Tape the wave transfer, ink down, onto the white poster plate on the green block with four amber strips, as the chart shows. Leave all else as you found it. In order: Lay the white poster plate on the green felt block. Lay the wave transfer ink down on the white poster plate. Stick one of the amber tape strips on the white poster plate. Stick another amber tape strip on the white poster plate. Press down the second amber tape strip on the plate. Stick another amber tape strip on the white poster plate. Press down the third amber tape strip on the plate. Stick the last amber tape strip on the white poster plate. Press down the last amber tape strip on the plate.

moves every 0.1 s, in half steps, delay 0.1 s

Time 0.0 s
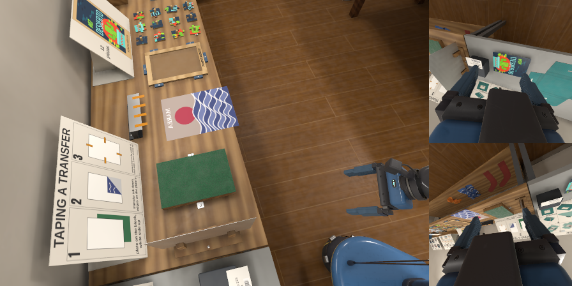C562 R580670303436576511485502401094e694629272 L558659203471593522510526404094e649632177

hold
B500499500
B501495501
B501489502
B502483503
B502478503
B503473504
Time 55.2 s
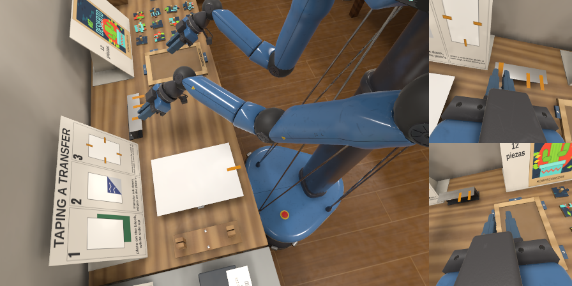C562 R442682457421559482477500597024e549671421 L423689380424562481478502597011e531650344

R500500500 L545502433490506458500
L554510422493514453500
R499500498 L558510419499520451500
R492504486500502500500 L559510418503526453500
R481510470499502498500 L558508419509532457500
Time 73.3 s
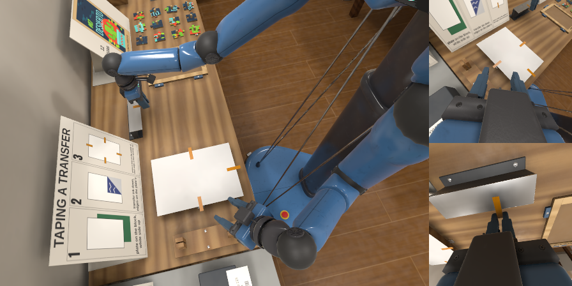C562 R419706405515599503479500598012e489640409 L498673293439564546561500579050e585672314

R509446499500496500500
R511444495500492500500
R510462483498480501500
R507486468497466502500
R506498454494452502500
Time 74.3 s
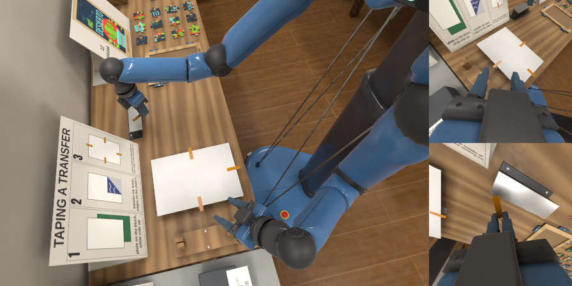C562 R423694386508600505419503559012e496645401 L498673292439564546561500580050e585672314

R507504431496426505500
R507502431496428505500
R508502433498428504500
R508500433498428504500
R508500433500426503500
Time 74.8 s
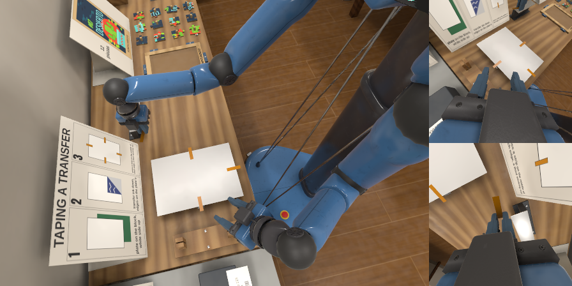C562 R425695367500600505400501493012e499646393 L498673292439564546561500580050e585672314

R508502433501426504500
R508502433499428506500
R508502433499428506500
R507500431501426504500
R507502431503426505500
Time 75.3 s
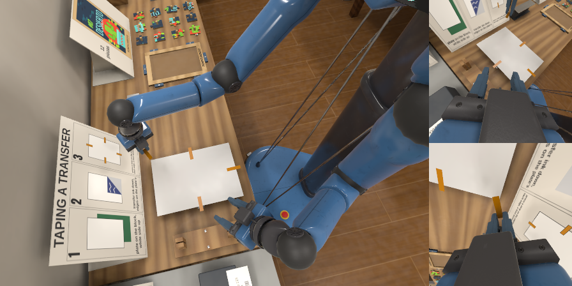C562 R427695348493600503429497430012e502645385 L498673293439564546561500580050e585672314

R508502433502428506500
R508500433502428506500
R508500433503428505500
R508502435505432507500
R508502445503442508500
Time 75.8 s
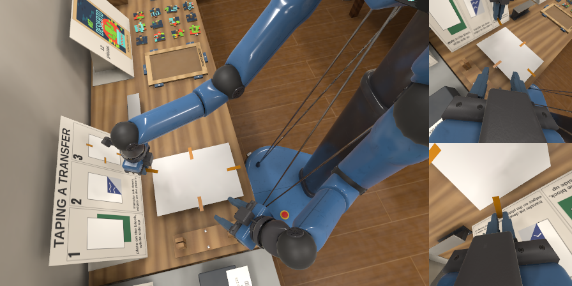C562 R429696329488599499491498400012e502641376 L498673293439564546561500580050e585672314

R506508457502454506500
R503532470502470503500
R502556486501484502500
R501560494500492500500
R499548498
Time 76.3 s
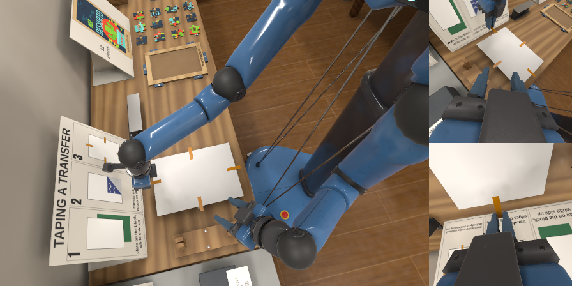C562 R431705320485599497523501403012e503638371 L498673292439564546561500580050e585672314

R500526500
hold
hold
hold
R500506500
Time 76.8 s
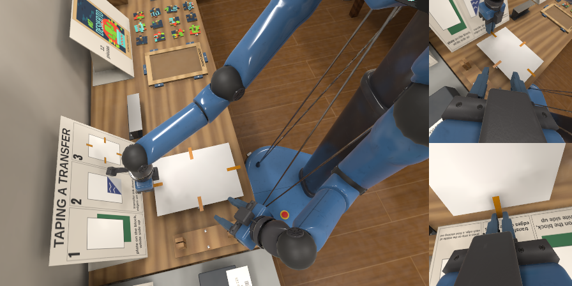C562 R431710320485599497523501403012e502637370 L498673292439564546561500579050e585672314

R498512501
R498514501498502501500
R500512500498502501510
hold
R500500500
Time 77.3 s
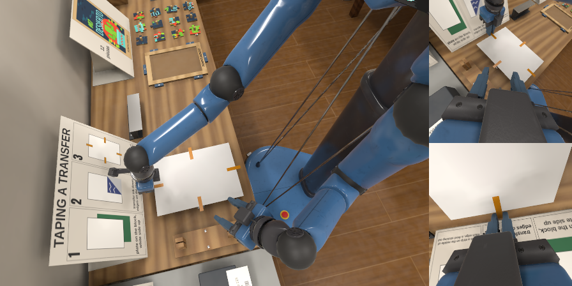C562 R431713320484599496522500403012e501636370 L498673292439564546561500580050e585672314

hold
R500498500
R500484500
R504474502500500500479
R515478504
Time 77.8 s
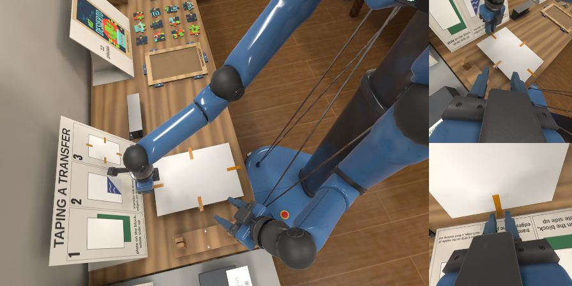C562 R430711320484599496522500403022e502637370 L498673292439564546561500579050e585672314

R526488506
R529498506
R525506507
R515512504
R506514501
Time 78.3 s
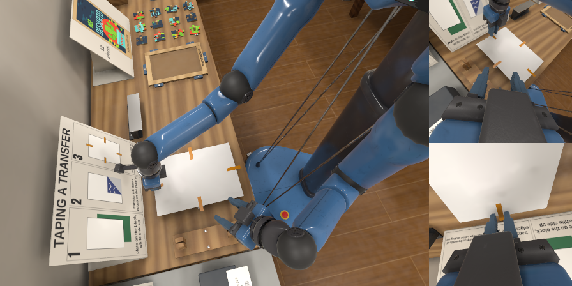C562 R437709322484599496522500403011e508645373 L498673293439564546561500579050e585672314

R500514500
R500512500
hold
R501504502
R501496502
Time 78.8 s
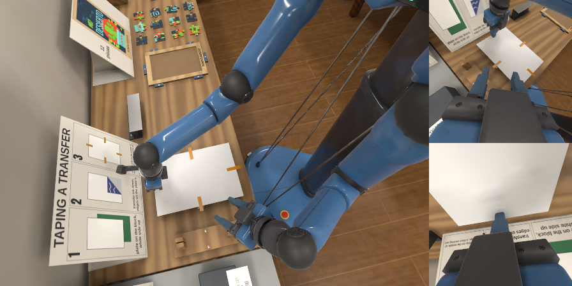C562 R437712322484599496522500403000e508645373 L498673293439564546561500579050e585672314

R501484502
R500474500
R500472500
hold
R500494500
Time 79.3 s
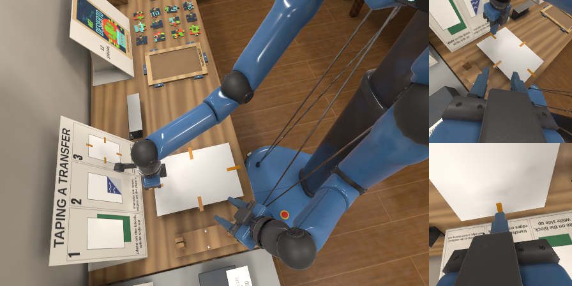C562 R437707322484599496522500403000e509646374 L498673293439564546561500579050e585672314

hold
hold
R506482501500500500540
R512462506500500500540
R517442520497504502540
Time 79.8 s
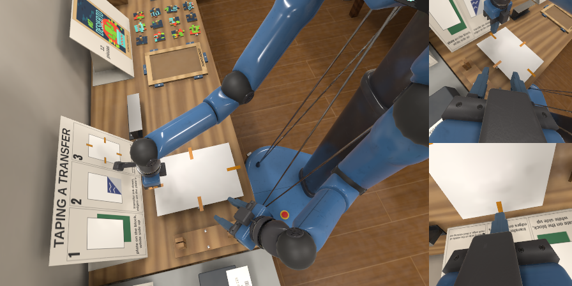C562 R438704322484599496522500403000e509646374 L498673292439564546561500579050e585672314

R520432538495510506540
R516442560491518511530
R512456578488526514500
R509466585488528514500
R506470584489528515500
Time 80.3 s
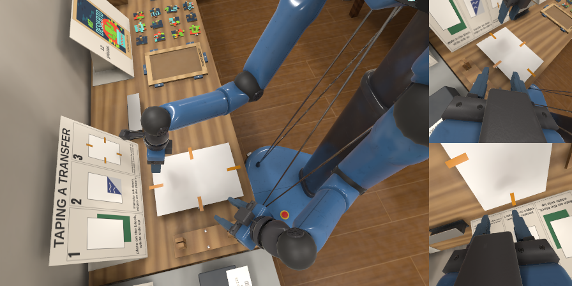C562 R442689337474596491507493401051e518657384 L498673292439564547561500579050e585672314

R505472585487526517500
R506470584487526517500
R508470583487526517500
R507472579488524514500
R504478564491520511500
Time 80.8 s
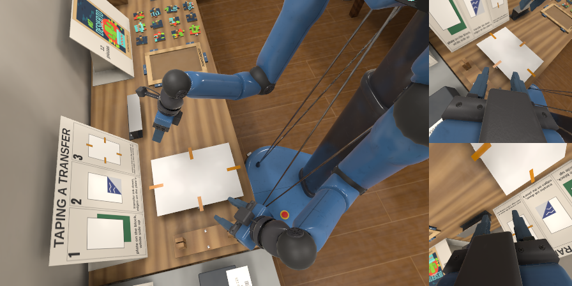C562 R444681360457590488485480403051e530666398 L498673292439564547561500579050e585672314

R501486543494514509500
R500494520498508504500
R501498504
R500500500500500500500
hold
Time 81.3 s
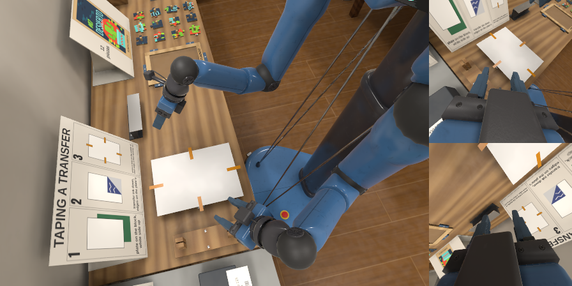C562 R444678368452587489477475406051e535668403 L498673292439564546561500579050e585672314

hold
hold
hold
hold
hold
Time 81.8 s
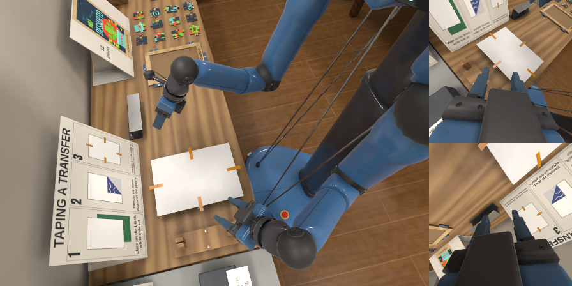C562 R444678368452587488477475406051e535668403 L498673293439564546561500579050e585672314

hold
hold
hold
hold
hold
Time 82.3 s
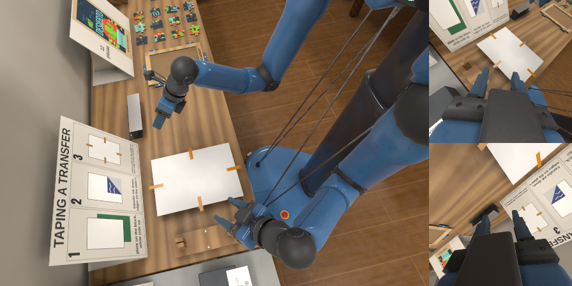C562 R444678368452587488477475406051e535668403 L498673292439564546561500579050e585672314

done
